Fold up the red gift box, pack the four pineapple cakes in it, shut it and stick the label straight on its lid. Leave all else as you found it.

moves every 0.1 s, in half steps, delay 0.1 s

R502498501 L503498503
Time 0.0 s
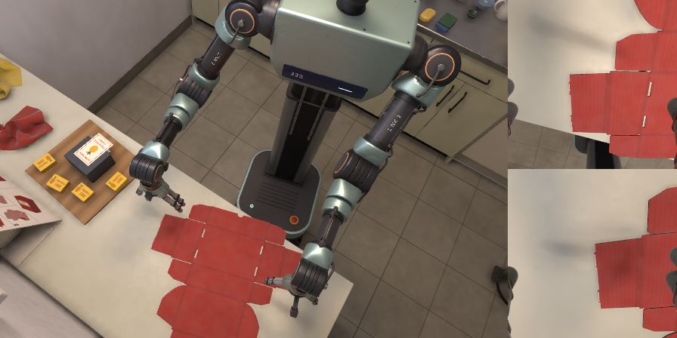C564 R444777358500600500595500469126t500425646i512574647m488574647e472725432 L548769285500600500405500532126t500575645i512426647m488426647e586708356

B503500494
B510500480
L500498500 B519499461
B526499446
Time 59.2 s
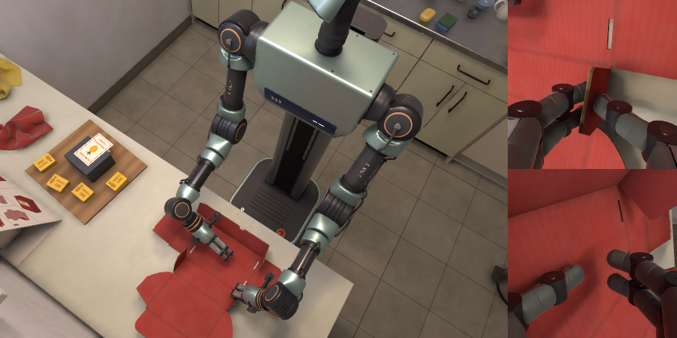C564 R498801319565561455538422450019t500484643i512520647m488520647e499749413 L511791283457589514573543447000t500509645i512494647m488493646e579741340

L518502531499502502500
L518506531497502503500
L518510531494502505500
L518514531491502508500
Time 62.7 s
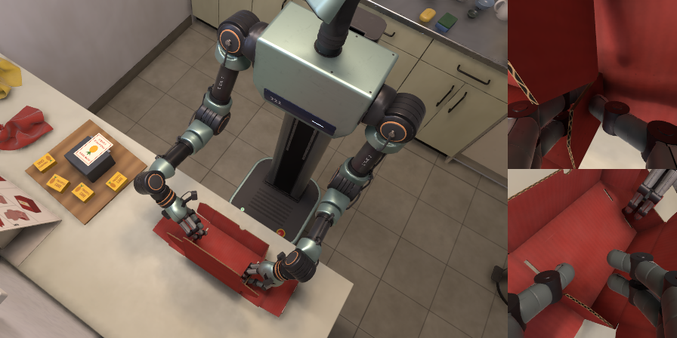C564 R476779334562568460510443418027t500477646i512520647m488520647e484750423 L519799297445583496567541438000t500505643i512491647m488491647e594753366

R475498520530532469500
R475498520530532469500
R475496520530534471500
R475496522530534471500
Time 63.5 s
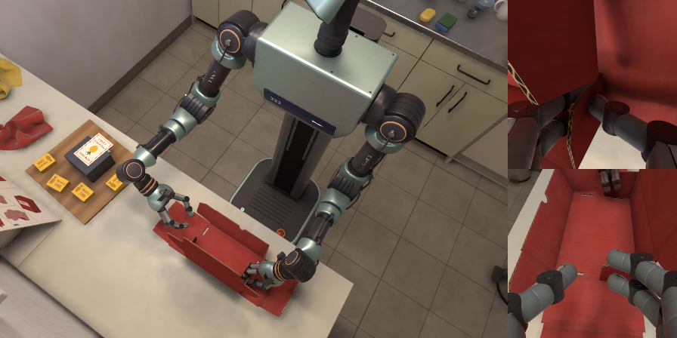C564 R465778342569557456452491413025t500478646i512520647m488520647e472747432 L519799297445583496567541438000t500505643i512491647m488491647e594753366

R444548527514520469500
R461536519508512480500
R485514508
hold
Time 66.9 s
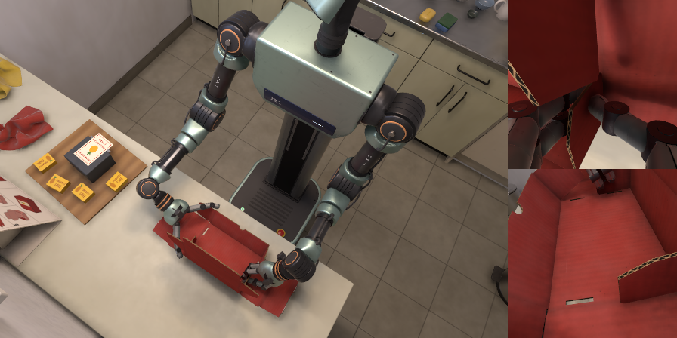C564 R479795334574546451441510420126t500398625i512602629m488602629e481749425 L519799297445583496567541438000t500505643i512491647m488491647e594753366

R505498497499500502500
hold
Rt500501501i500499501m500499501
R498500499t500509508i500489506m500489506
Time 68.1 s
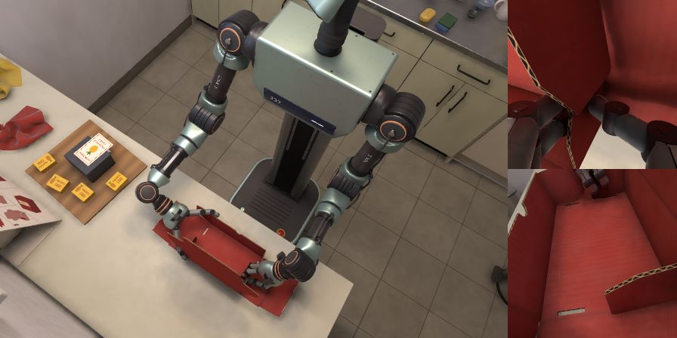C564 R477794331574547452440513421126t500415637i512584640m488585640e480748422 L519799297445583496567541438000t500505643i512491647m488491647e594753366

R500504492498502501500t500516507i500487504m500483506
R502504492t500515506i500490504m500484506
Rt500520508i500487505m500479508
hold
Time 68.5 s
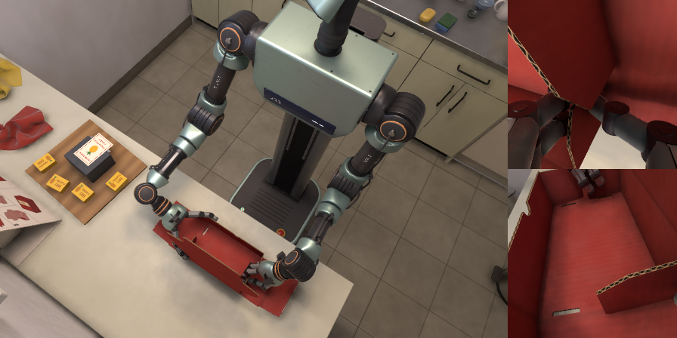C564 R477794330574547452440513421126t500419640i512577643m488580642e480748420 L519799297445583496567541438000t500505643i512491647m488491647e594753366

Ri500488505
Rt500520508i500489504m500481507
Rt500519508i500490504 L501500498500500500500
hold
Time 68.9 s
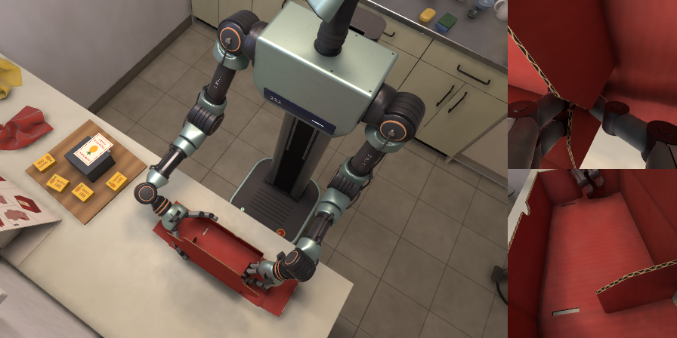C564 R477794330574547451440513421126t500419640i512576644m488579643e480748420 L519799297445583496567541438000t500505643i512491647m488491647e594753366

hold
hold
hold
L502498501500500500500
hold
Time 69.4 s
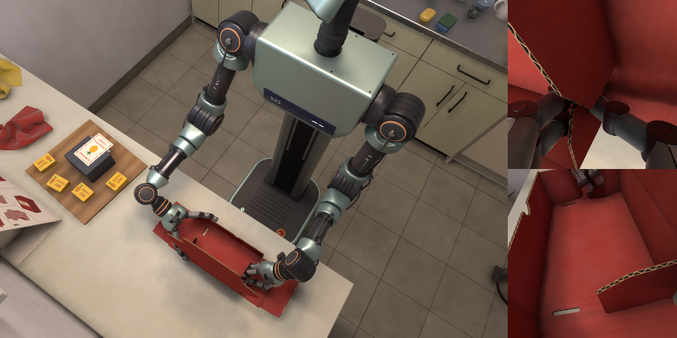C564 R477794330574547451440513421126t500419640i512577644m488580643e480748420 L519799297445583496567541438000t500505643i512491647m488491647e594753366

hold
Rt500518507i500489504m500480507 L500502500
L502498501
L502498501
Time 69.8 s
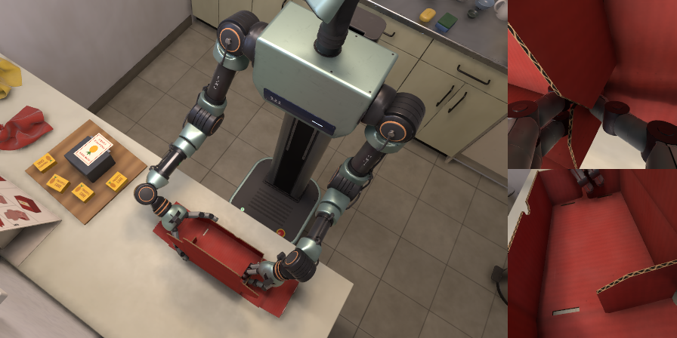C564 R477794330574547451440513421126t500419640i512577644m488580643e480748420 L519798297445583495567541438000t500505643i512491647m488491647e594753366

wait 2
Rt500517507m500479507
Rt500511505i500493503m500485505 Lt500494497i500509496m500508497
Rt500507504i500496502m500488505 Lt500501500i500501500m500501500
Rt500505503i500498501m500490504 Lt500502500i500498500m500499500
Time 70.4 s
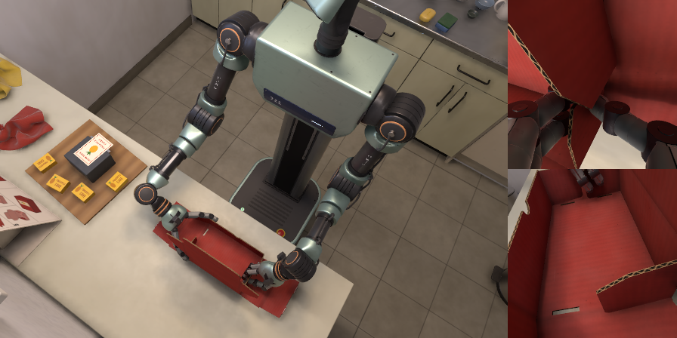C564 R477794330574547451440513421126t500418640i512577644m488579643e480748420 L519798297445583495567541438000t500506643i512491647m488491647e594753366

Rt500504503i500500501m500491504 Lt500503500i500497500m500497500
Rt500504503i500501500m500493503 Lt500503500i500496499m500496499
Rt500506503i500499500m500491503 Lt500509501i500492499m500492499
Rt500514506i500493502m500486505 Lt500519501i500485499m500485499
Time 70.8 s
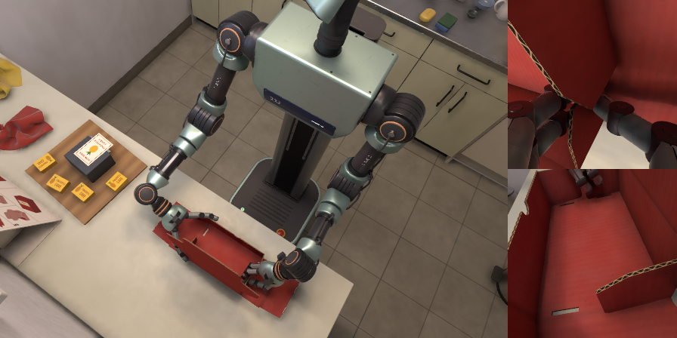C564 R477794329574547451440513421126t500414639i512579643m488580643e480748420 L519798297445583496567541438004t500509643i512488647m488488647e594753366

Rt500516507i500491503m500485505 Lt500518502i500485500m500485500
Rt500520508i500489504m500480507 Li500489500
Rt500515506i500492503m500483506 Lt500506501m500495500
Rt500512506i500494503m500484506
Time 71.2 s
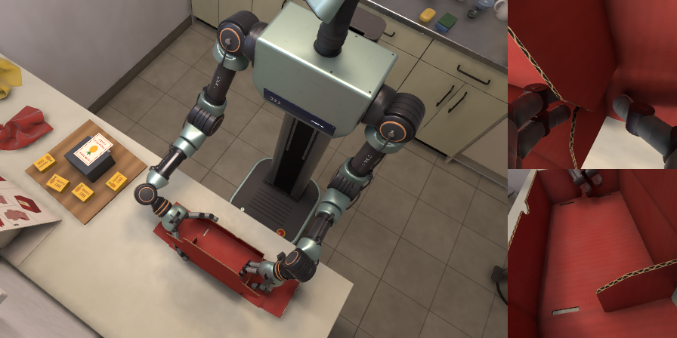C564 R477794329574547451440513421126t500418640i512576644m488579643e480748420 L519798297445583496567541438037t500527645i512473647m488473647e594753366

Rt500509505i500495502m500485505
Rt500508504i500496502m500486505
Rt500507503i500497501m500489504
Rt500505503i500500501m500491504 L505492504502502499500
Rt500503503i500501500m500494503 L512480510
Rt500503503 L517464512502500499500
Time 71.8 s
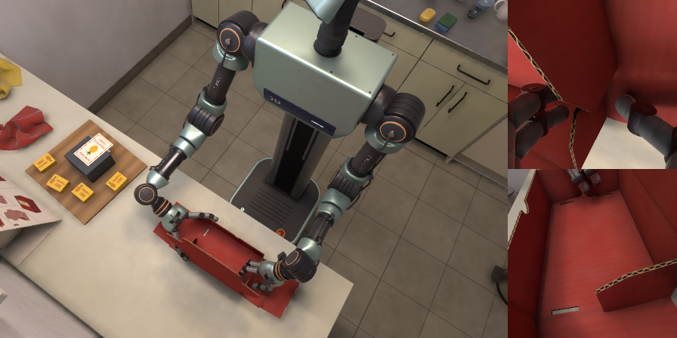C564 R477794329574547451440513421126t500416639i512578644m488579643e480748420 L520797297446584497567541438040t500529646i512472647m488472646e595753366

Rt500510505i500496502m500489504 L520450510
Rt500515507i500493503m500486505 L525442499507500498500
Rt500512505i500494502m500487504 L538448486520502498500
Rm500487505 L545460476530504497500
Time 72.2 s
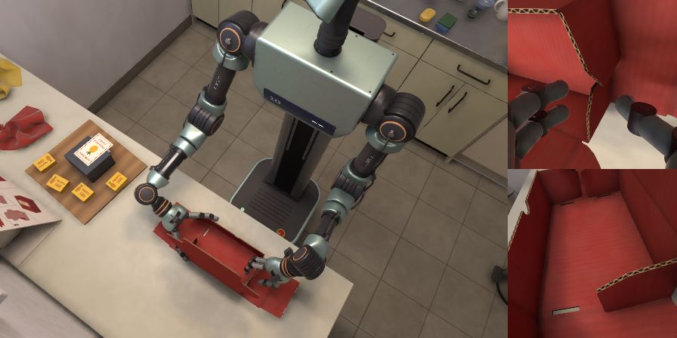C564 R477794329574547451440513421126t500416640i512578644m488579643e480748420 L524787298446584499567542439040t500529646i512472647m488472646e597754365

Rt500513506i500492503m500484506 L551470470535504496500
Rt500518507i500489503m500480506 L551478470535504496500
Rt500516507i500490503m500481506 L554484468537504497500
Rt500511505i500495502m500486505 L557502465532502499500
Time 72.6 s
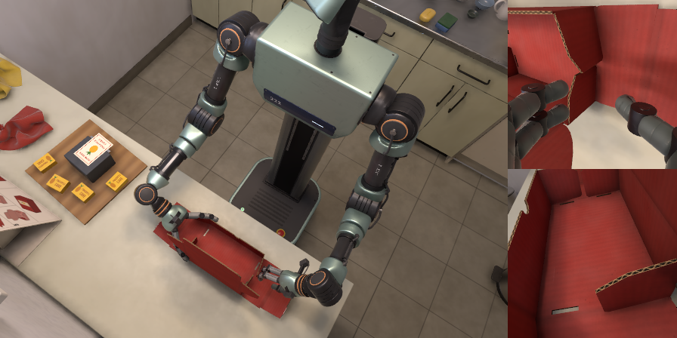C564 R477794329574547451440513421126t500418640i512576644m488579643e480748420 L534782292449583522567554449040t500529646i512472647m488472646e605749348

R502504501500500500500t500507503i500498501m500488504 L562526460522502503500
Rt500505503i500499501m500490504 L567548460513500504500
Rt500504502i500501500m500492503 L562558462508500507500
R503504503t500504503m500494503 L546548472505500506500
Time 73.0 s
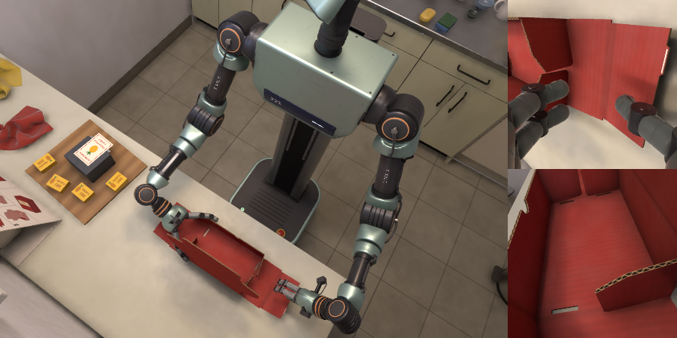C564 R477794329574547451440513421126t500417640i512577644m488579643e480748420 L547788285448578534566562458040t500529646i512472647m488472646e612744336

Ri500499500m500492503 L523524486
R501504502t500512506i500493503m500487505
Rt500518507i500489504m500482506
Rt500516507i500491504
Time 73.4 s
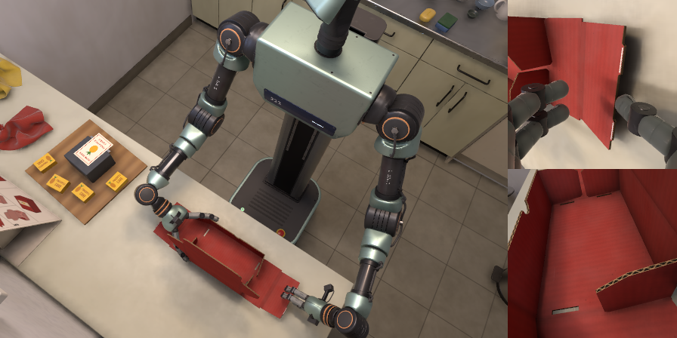C564 R477794329574547451440513421126t500416640i512577644m488579643e480748420 L552793282446577536564564458040t500529646i512472647m488472646e615742334

Rt500513506i500493503m500485506
Rt500508504i500496502m500487505
Rt500505503i500498501m500490504 L501498502
Rt500506503i500497501m500488504 L501496504
Rt500512506i500492503m500483506
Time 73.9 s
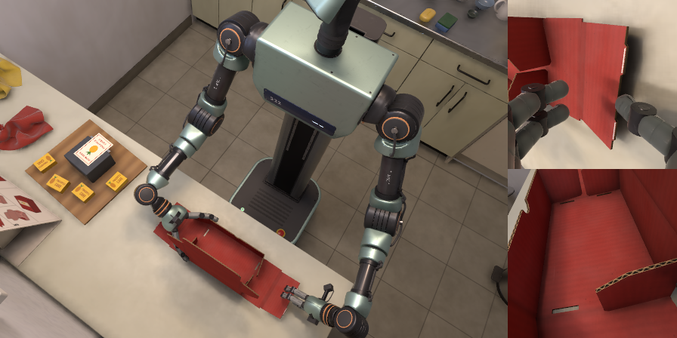C564 R477794329574547451440513421126t500417640i512577644m488579643e480748420 L552793282447577535564564458040t500529646i512472647m488472646e615742334

Rt500511505i500493502m500485505 L501498502
Rt500513506i500492503m500483506
Rt500508505i500497502m500488505 L500502500
Rt500505503i500500501m500492503 L498520499
Rt500505503i500501500m500494503 L496538499
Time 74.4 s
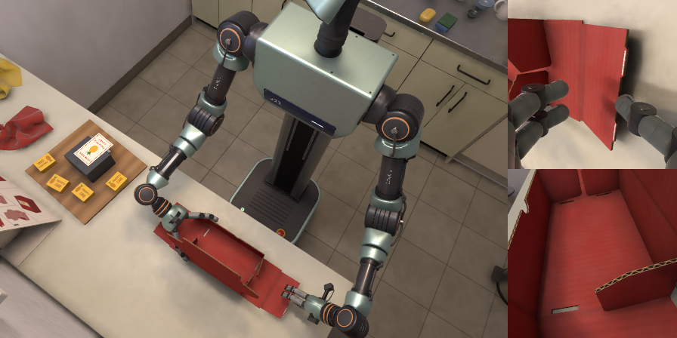C564 R477794329574547451440513421126t500417640i512577644m488579643e480748420 L552793282447577535564564458040t500529646i512472647m488472646e615742334

Rt500507504i500497501m500491504 L483534509
Rt500508504m500490504 L464514522
L453496532
L455486530500498500500
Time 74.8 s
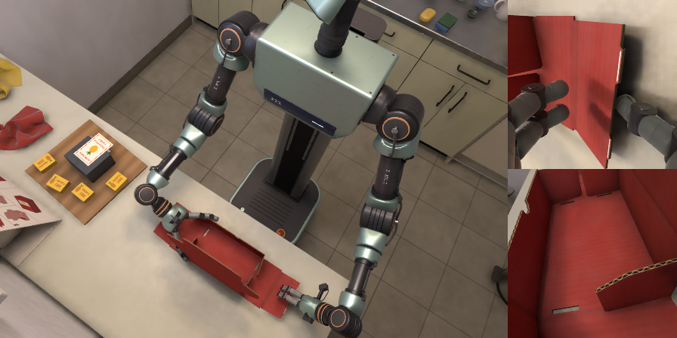C564 R477794329574547451440513421126t500415640i512578644m488580643e480748420 L548799284446577536564564458040t500529646i512472647m488472646e611743335

Rt500510505i500495502m500488504 L463470524501498502500
Rt500514506i500492503m500485505 L471454520503500505500
Rt500516507i500491504m500483506 L473440519507500511500
Rt500517507i500490504m500482506 L468432524512500516500
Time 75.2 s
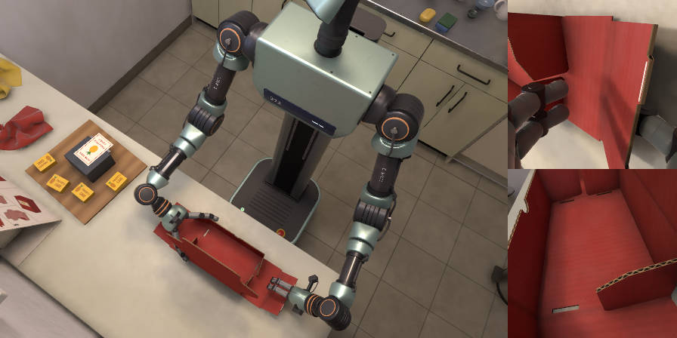C564 R477794329574547451440513421126t500416640i512578644m488579643e480748420 L540793289445576536564565459042t500531646i512472647m488472646e609745339

Rt500520508i500487505m500479507 L458432529514500521500t500497499
Rt500522509i500485505m500477507 L450438533515502526500t500495499
Rt500524510m500476508 L442450539515500526500t500493499
Ri500484505m500475507 L435462541514500523500t500494499
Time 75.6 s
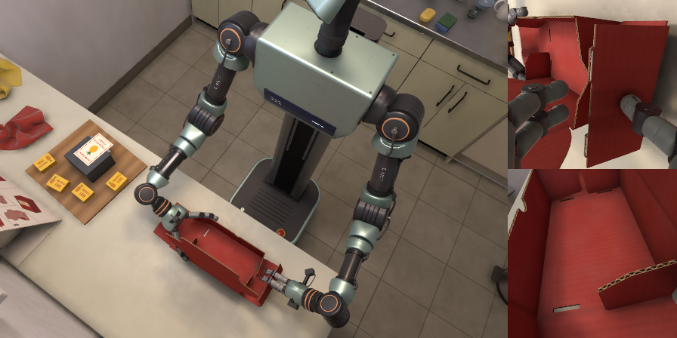C564 R477794329574547451440512421126t500417640i512578644m488580643e480748420 L532780294436564542554577465043t500532646i512472647m488472646e608746339

Rt500518507i500487504m500479506 L437478543513500521500t500499500
Rt500512505i500492503m500484505 L445488537513500521500t500501500
Rt500508504i500496502m500487505 L496498505509500513500
Rt500505503i500498501m500489504 L554502466
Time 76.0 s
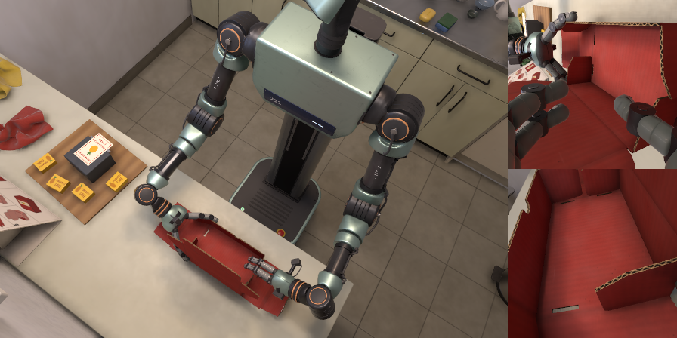C564 R477794329574547451440513421126t500419641i512576644m488579643e480748420 L519774303427549547542587473039t500528645i512472647m488472646e602748344

Rt500504503i500500501m500493503 L588504445t500501500
L593508441
Ri500497501m500491503 L591512440
Ri500497501m500492503 L588518443
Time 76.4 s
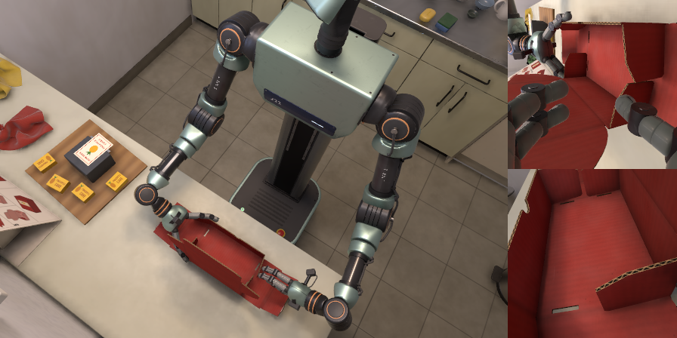C564 R477794329574547451440513421126t500416640i512579644m488580643e480748420 L533775293426547548540588474040t500529645i512472647m488472646e611744337

Rt500506503m500493503 L588526445500500500500
Rm500492504 L580538451
Rt500510505i500495502m500488505 L541554475
Rt500512505i500493502m500486505 L499568502
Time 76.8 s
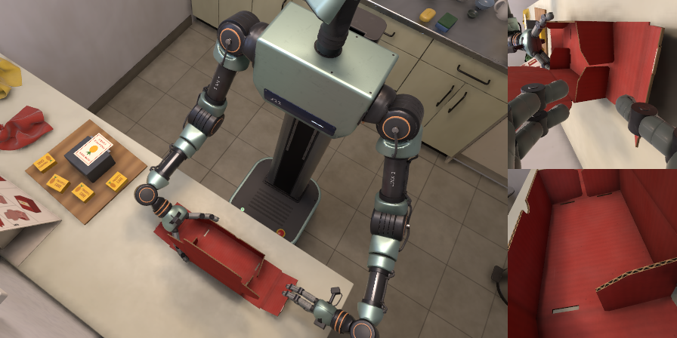C564 R477794329574547451440513421126t500416640i512578644m488580643e480748420 L551781282426547548539589475040t500529645i512472647m488472646e617738328

Rt500512506i500493503 L468552524
Rt500512506i500493503m500485505 L455520530
Rt500511505m500487505 L452500533
Rt500511505m500486505 L452494533
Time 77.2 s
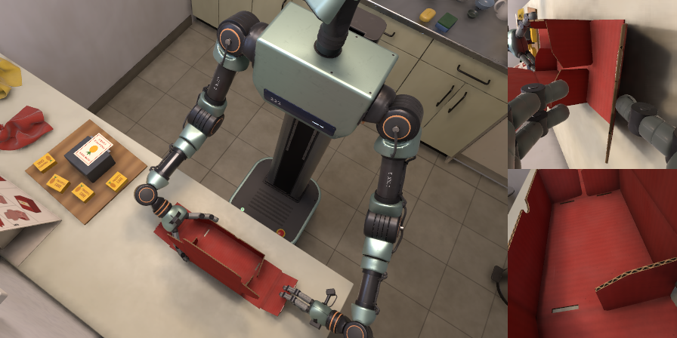C564 R477794329574547451440513421126t500417640i512577644m488579644e480748420 L547791284426547548539588475040t500529645i512472647m488472646e612739329

L452488533
Rt500509504i500494502 L453482532
L452480533
L450482533
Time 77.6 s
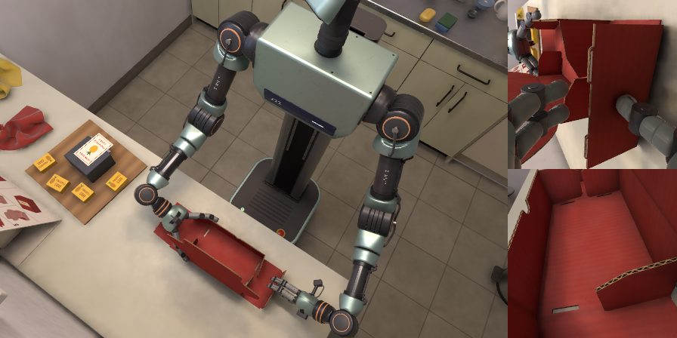C564 R477794329574547451440513421126t500417640i512577644m488579643e480748420 L538789290426547548540588474041t500530645i512472647m488472646e610743334

Rt500513506i500492503m500483506 L450486533
Rt500512506m500484506 L450490535t500498500
Rt500508505i500496502m500487505 L455496530
Rt500506504i500498501m500490504 L463498524
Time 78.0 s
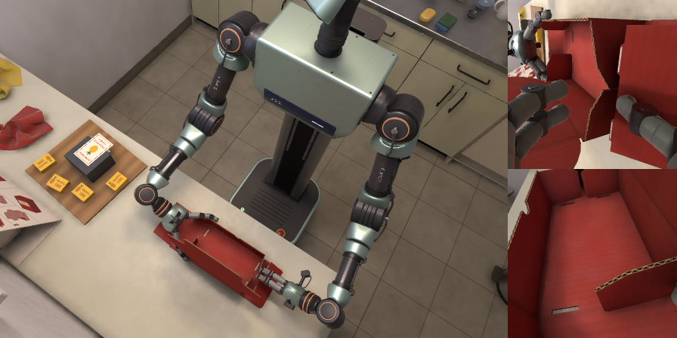C564 R477794329574547451440513421126t500417640i512577644m488579644e480748420 L528786297426547548540588474040t500529645i512472647m488472646e606746340

Rt500505503i500500501m500493503 L479500514t500500501
Rt500508504i500497501m500490504
Rt500508504i500497501m500490504 L496500505
Rm500491504
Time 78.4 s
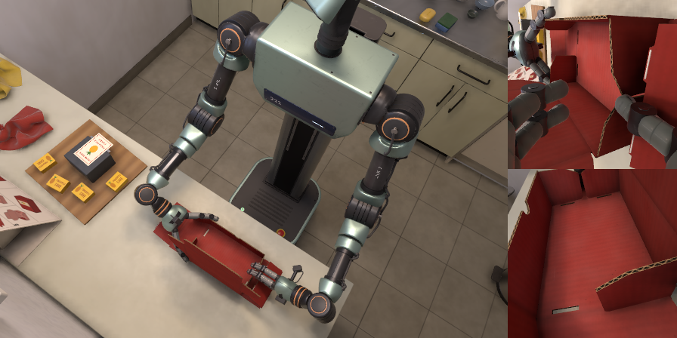C564 R477794329574547451440513421126t500415640i512579644m488580643e480748420 L523786300426548548540588474039t500528646i512472647m488472646e603747342

Rt500508504m500489504
Rt500509504i500496502m500488504
Rt500513506i500493503m500485505 L501498502500500500500
Rt500514506i500491503m500484505 L510482495495500490500t500501500
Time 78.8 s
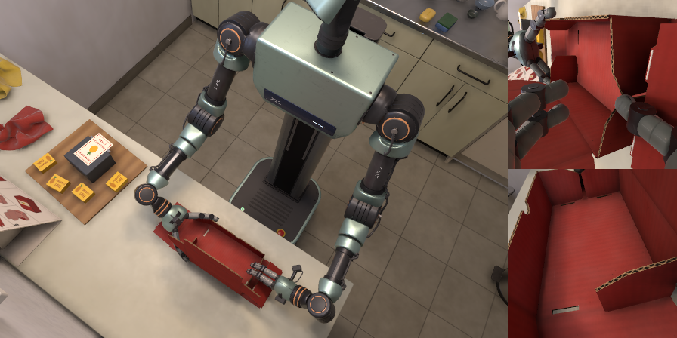C564 R477794329574547451440513421126t500416640i512578644m488579643e480748420 L523786300426548548540588474040t500529646i512472647m488472646e603747342

Rt500516507i500489504m500481506 L519464487489500482500
Rt500517507i500489504 L527456479484500476500
Rt500514507i500491504m500483506 L532464476485500474500
Rt500510505i500494502m500486505 L537474474483502472500
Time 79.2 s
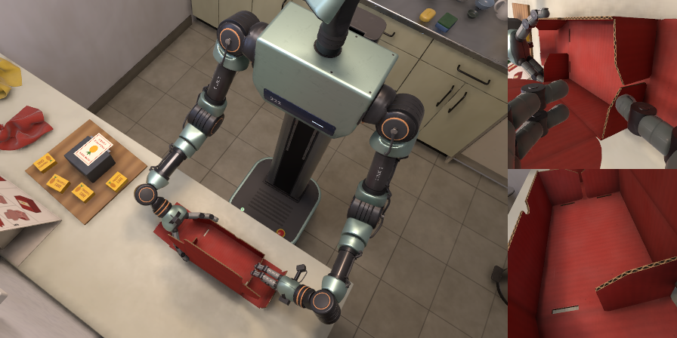C564 R477794329574547451440513421126t500418641i512576644m488579643e480748420 L527780297433561543551580467040t500529646i512472647m488472646e605747341

Rt500508504i500496502m500488505 L542486473483502472500
Rt500508504m500487505 L541494475483500474500
L539496476482500476500
L526496485488500484500
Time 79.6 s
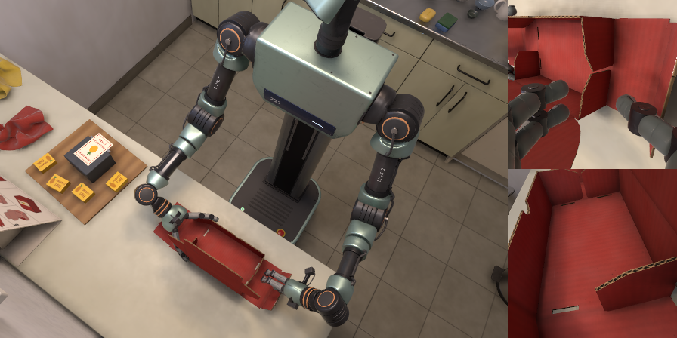C564 R477794329574547451440513421126t500417640i512578644m488579643e480748420 L536778291447577535565564458040t500529646i512472647m488472646e606745338

hold
hold
Ri500496502
L504502499
L522520488
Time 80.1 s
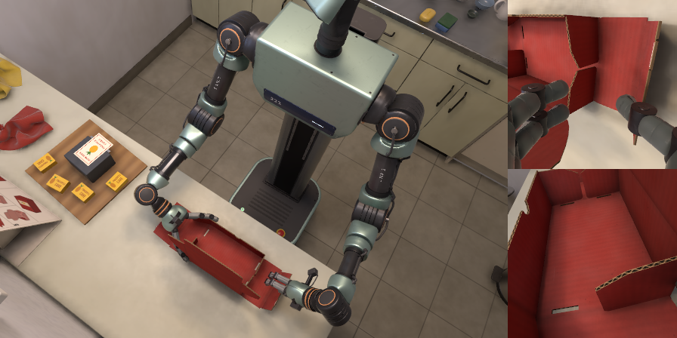C564 R477794329574547451440513421126t500416640i512578644m488579644e480748420 L538778289451581532568559456040t500529646i512472647m488472646e607745338

L539540476
L526552485
L500552500501500502500
Rt500508504m500488504 L484550512
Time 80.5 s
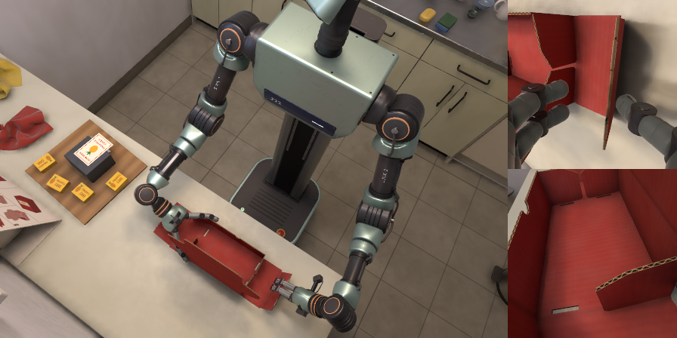C564 R477794329574547451440513421126t500416640i512578644m488579644e480748420 L543786286450580533567559456040t500529646i512472647m488472646e610744337

Ri500496501 L479546514501500502500
L478536516501500502500
Rt500510505i500494502m500486505 L478522516503500505500
Rt500513506i500492503m500483506 L481494515504500507500
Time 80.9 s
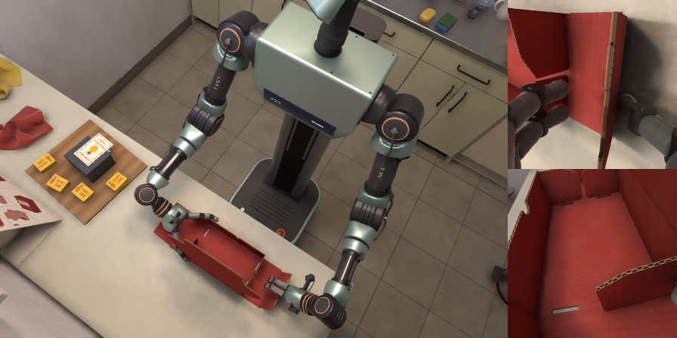C564 R477794329574547451440513421126t500416640i512577644m488579643e480748420 L538795289449579534566562457040t500529646i512472647m488472646e606746339

Rt500515507i500490504m500481507 L481472513505500510500
Rt500516507m500480507 L481460513507500511500t500499499
Rt500512506i500493503m500483506 L481456513509500513500t500498499
Rt500509505i500496502m500486505 L481458515509500513500t500497499
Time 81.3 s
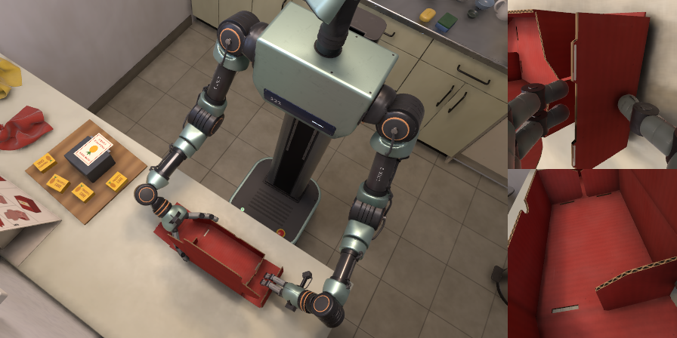C564 R477794329574547451440512421126t500417640i512576644m488579644e480748420 L535790291444574537562568460042t500531646i512472647m488472646e605746340

Rt500507504i500498501m500490504 L478462516509500513500
Rt500509505i500496502m500487505 L473468519510500516500t500497500
Rt500509504i500496501m500488504 L471470520510500516500
Rt500508504i500497501m500489504 L469474520510500516500
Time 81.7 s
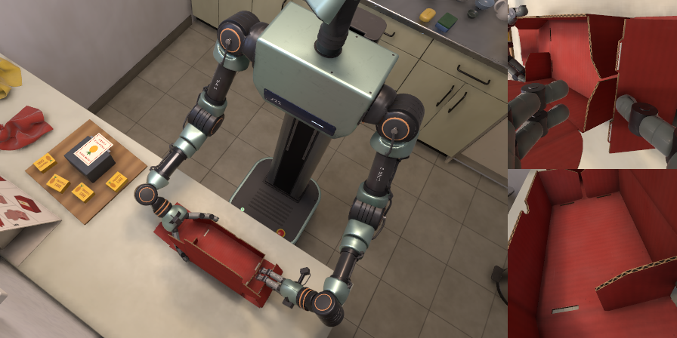C564 R477794329574547451440513421126t500415640i512578644m488579644e480748420 L529782295437565542555576465040t500529645i512472647m488472646e605746340

Rm500490504 L471478520510500516500
Rt500508504i500497501m500488504 L481488515t500501500
Rt500513506i500493503m500484505 L494496506
Ri500492503
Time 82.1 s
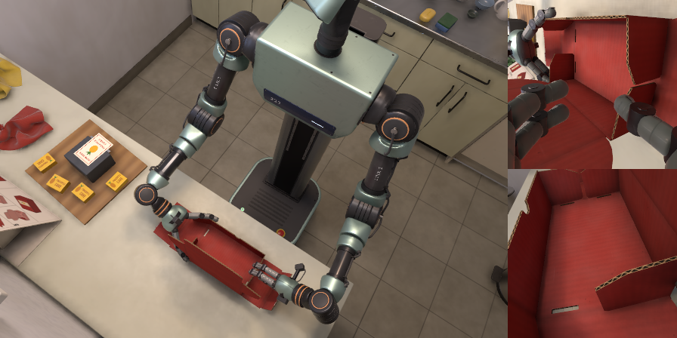C564 R477794329574547451440513421126t500416640i512577644m488579644e480748420 L524778298432558545548582469039t500528645i512472647m488472646e603747341

Rt500514506i500491503m500483506
Rt500515506i500491503m500482506
Rt500510505i500495502m500486505
Rt500507504i500498501m500488504 Lt500499500i500501500
Rt500505504i500499501m500491504 L512494495496500493500t500491500i500510500m500509500
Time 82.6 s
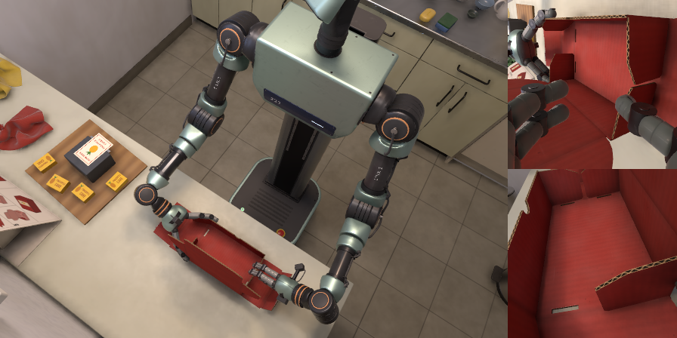C564 R477794329574547451440513421126t500418640i512576644m488579644e480748420 L524779298432558545548582469040t500529645i512472647m488472646e603747341

Rt500505503i500500501m500493503 L528488483487500479500t500497500i500503500m500502500
L539484476482500471500t500489497i500509498m500509498
Rt500508504i500497502m500491504 L543484475478500468500t500495500i500506500m500505500
Rt500507503i500497501m500492503 L548496473480500471500i500505500m500504500
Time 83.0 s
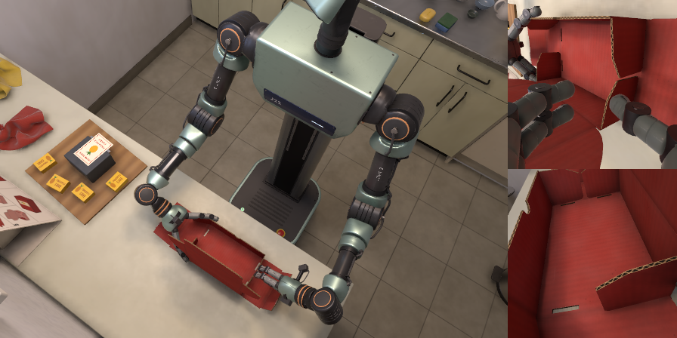C564 R477794329574547451440513421126t500416640i512579644m488580643e480748420 L529777295439568540558573463029t500523645i512477647m488477646e605746340

Rt500506503 L552512466483500474500i500503501m500503501
Rt500505503 L557528463485500474500t500496499i500504499m500503499
Rt500507504i500496502m500490504 L554536466486500477500t500487495i500510496m500510497
Rt500512506i500493503m500487505 L537542480490500484500t500497499i500502499m500502499
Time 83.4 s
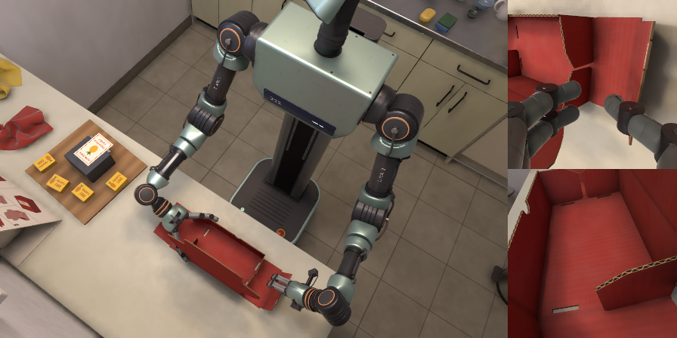C564 R477794329574547451440513421126t500416640i512578644m488579643e480748420 L540779288454584530570555455019t500518645i512483647m488482646e607745338

Rt500513506i500492503m500486505 L514546494494500492500t500503501i500498501m500499501
Rt500511505i500493502m500487505 L494548506t500507503
Rt500509505i500495502 L484548510
Rt500510505i500495502 L484548512
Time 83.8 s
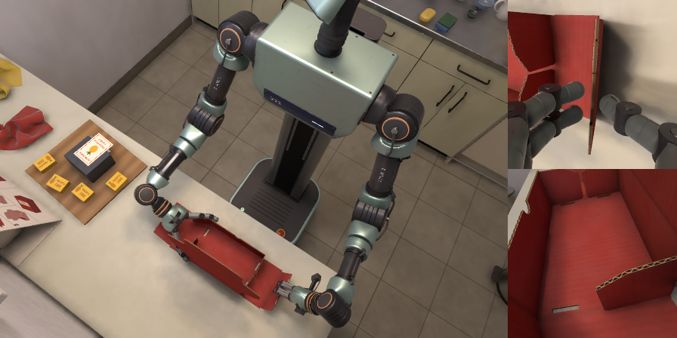C564 R477794329574547451440513421126t500417640i512577644m488579643e480748420 L544789285460588526574547452015t500516645i512485646m488484646e607745339

Rt500512506i500493503m500484506 L484548512
Rt500512505m500485505 L489536509498500499500
Rt500510505i500494502m500486505 L494518506
Rt500509504i500496502m500487505
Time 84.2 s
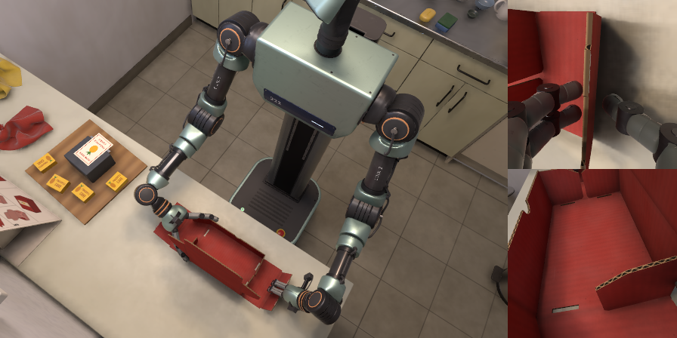C564 R477794329574547451440513421126t500417640i512577644m488579644e480748420 L541799287461588526574547452017t500518645i512484646m488483646e603747342

Rt500508504
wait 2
Rt500508504i500496501m500488504 Lt500495500i500505500m500504500
Rt500507504
Ri500497501m500489504 Lt500495500m500504500
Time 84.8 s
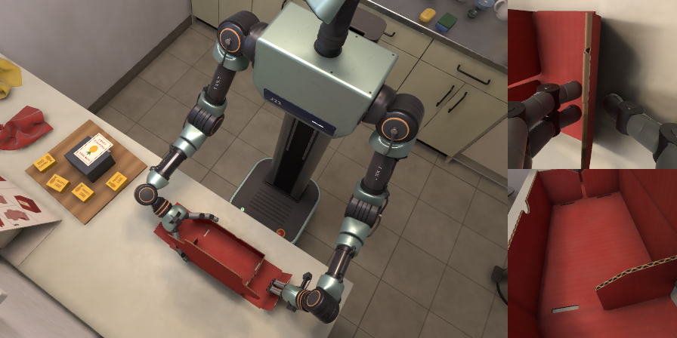C564 R477794329574547451440513421126t500417640i512577644m488579644e480748420 L541799288461588526574547452016t500517645i512484647m488484646e603747342

Lt500495500i500505500m500504500
Rt500510505i500496502m500487505 Lt500495500i500505500m500504500
Lt500495500i500505500m500504500
Rt500509505 Lt500495500i500505500m500504500
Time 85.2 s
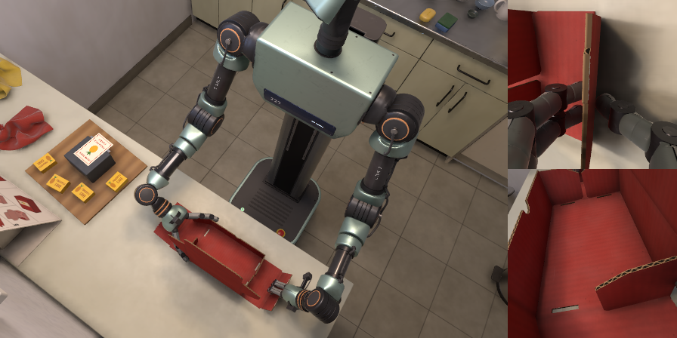C564 R477794329574547451440513421126t500416640i512577644m488579644e480748420 L541799288461588526574547452004t500510645i512490647m488489646e603747342

Rt500509504 Lt500501500i500501500m500504500
Lm500505500
Lt500495498i500504498m500502499
Lt500488495i500508497m500504498
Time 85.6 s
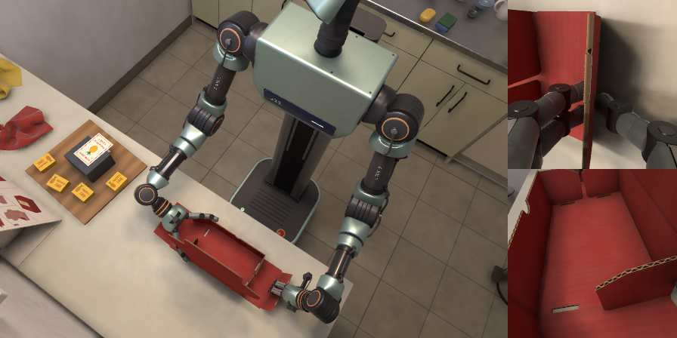C564 R477794329574547451440513421126t500417640i512577644m488579644e480748420 L541799288461588526574547452001t500510646i512492647m488492647e603747342

Rt500510505i500494502m500485505 Lt500483492i500512495m500507496
Rt500511506i500492503m500483506 Lt500483492i500512494m500510495
Rt500512506 Lt500485492i500513494
Rt500511505 Lt500485493
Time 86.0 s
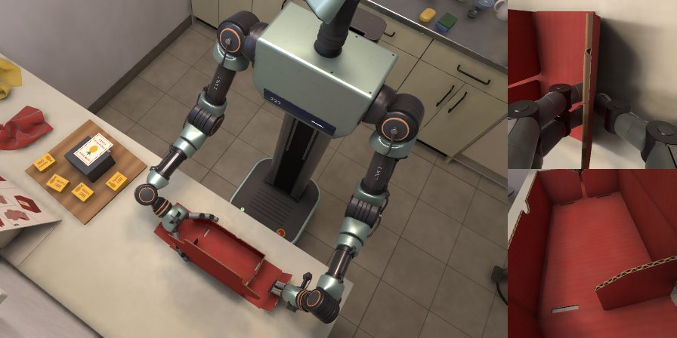C564 R477794329574547451440512421126t500417640i512577644m488579644e480748420 L541799288461588526574547452000t500507645i512493647m488492646e603747342

Rt500509505i500496502m500486505
Rt500507504i500498501m500490504
Rt500504503i500501500m500495502 L499494502
Rt500507503i500499500m500493503 L497478503
Rt500507503 L494464505
